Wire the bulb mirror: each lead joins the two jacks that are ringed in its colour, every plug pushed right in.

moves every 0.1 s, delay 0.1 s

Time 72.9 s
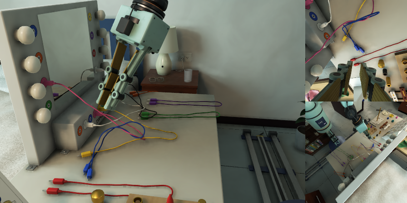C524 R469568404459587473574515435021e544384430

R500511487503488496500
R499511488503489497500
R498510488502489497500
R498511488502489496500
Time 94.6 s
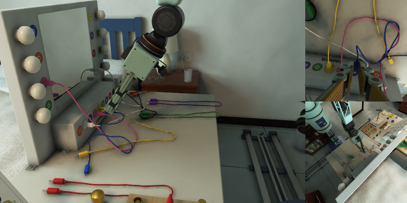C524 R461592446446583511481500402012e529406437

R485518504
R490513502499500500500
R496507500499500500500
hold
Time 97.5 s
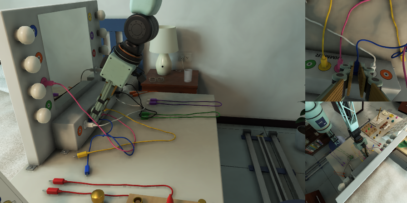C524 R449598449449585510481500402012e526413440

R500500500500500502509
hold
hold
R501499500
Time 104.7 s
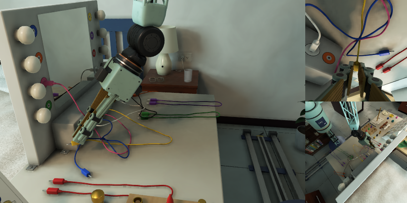C524 R445593412441578477535500406012e526414432

R504452495500508500500
R505449496501510500500
R506449496501511499500
R506449497501511499500
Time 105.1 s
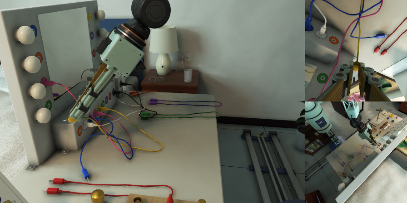C524 R447571410438578486522499402012e537394426

R507449498501511500500
R508451503500512500500
R511452509500511500500
R515456519501509500500
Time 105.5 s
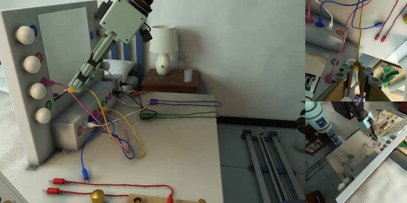C524 R451549411437577496506499400012e551375421

R518463528501507499500
R520471536501507499500
R521478541500508500500
R521484544501508500500
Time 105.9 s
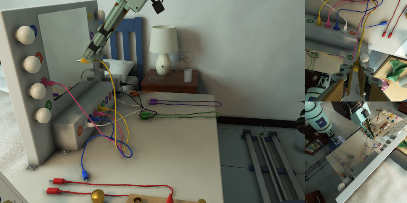C524 R460535426437577502495499400012e562363428

R520488546501508499500
R518490544501507499500
R514491540501505499500
R509494530
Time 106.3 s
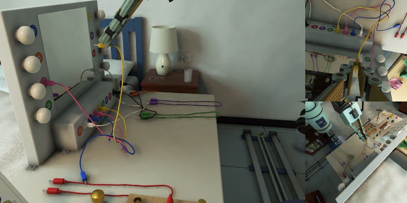C524 R468530444437578508486499401012e569357438

R505498519
R502499508501501500500
hold
hold
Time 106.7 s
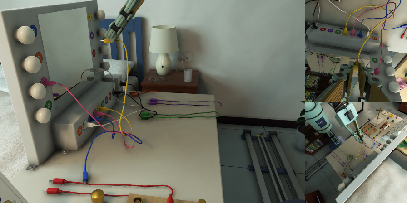C524 R470529449438578509485500401012e570356440

hold
hold
R500500501
R499500502
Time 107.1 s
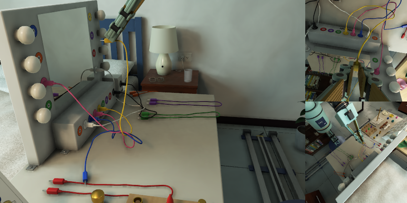C524 R469529449438578509485500401012e570356440

hold
hold
hold
R502499505
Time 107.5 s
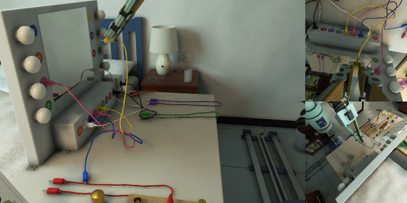C524 R469529449438578509485500401012e570356441

R504498512
R506495525
R507493535500501500500
R508492544
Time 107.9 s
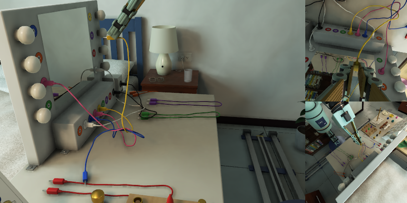C524 R471527459438578509485500401012e572354447

R508492549500502500500
R507492551
R506492550501502500500
R505492550
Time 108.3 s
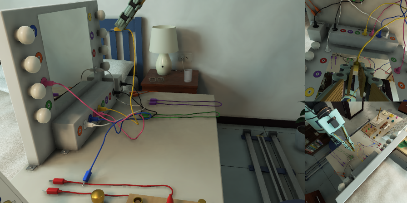C524 R475524481438578510483499401012e577352461

R503492550501502500500
R495492549
R486493547
R475494542
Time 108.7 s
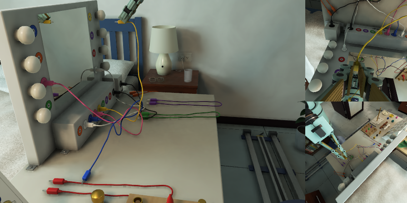C524 R473521502438578511482499402012e580352473

R468494535
R466495527
R468497520
R469496514
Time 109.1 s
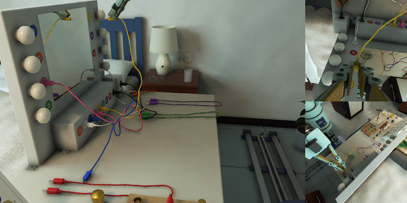C524 R458519516439578511482500402012e575358479

R472496510
R477496507
R483497505
R491498502
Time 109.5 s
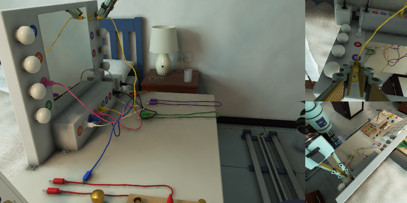C524 R450519519439578512482500402012e571361481

hold
hold
hold
hold
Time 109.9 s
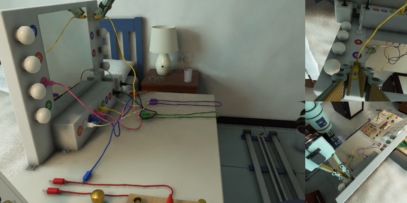C524 R449518519438578512481500402012e571362481

hold
R500500499
R500500498
hold
hold
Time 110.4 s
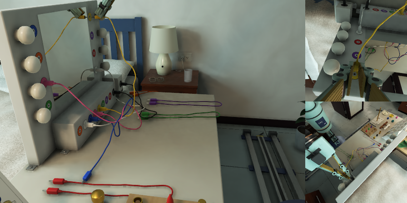C524 R449518518438578512482500402012e571362481

hold
hold
R498500501
R496500502
R495501502
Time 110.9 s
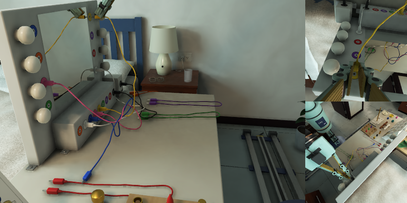C524 R448519519438578512482500402012e571362481

R495500501
R495499501
R494499502
R494500502
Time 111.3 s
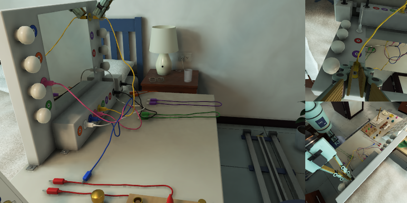C524 R447519519438578512482500402012e570363481

R493499502
R499501500500500500500
R499500500500500501500
hold
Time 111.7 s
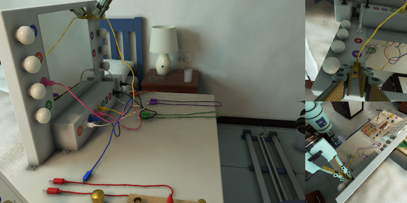C524 R447519519439578511482500402012e570363481

hold
R499500501
hold
hold
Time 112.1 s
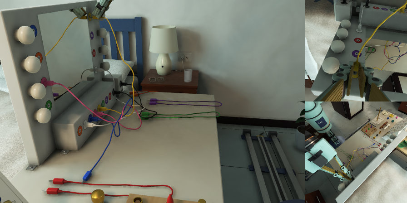C524 R447519519438578511482500402012e570363481

R502499500
R506499499501501501500
R508499499501502502500
R506499499500503502500
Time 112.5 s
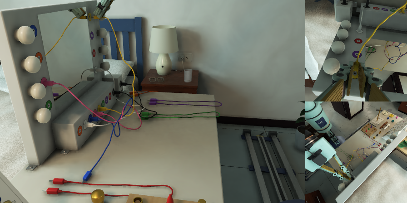C524 R449518519437576513480500402012e571362481

R504501500
hold
hold
hold
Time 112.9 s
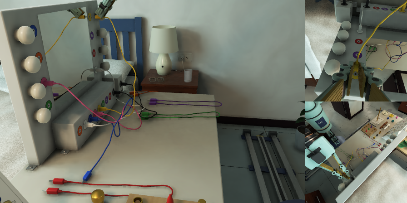C524 R449519519437576513479500402012e571362480

hold
R498500500
R496500500
R495500501
R495500501
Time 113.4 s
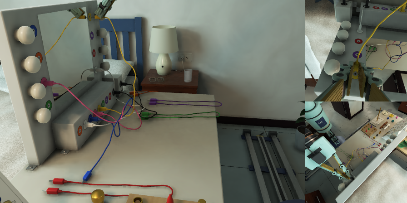C524 R448519519437576513479500402012e570362480

R494500501
R494499501
R495499501
R494500501
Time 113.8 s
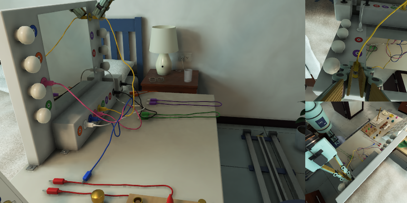C524 R446518519437576514479500402012e569363480

hold
R497500500
hold
hold
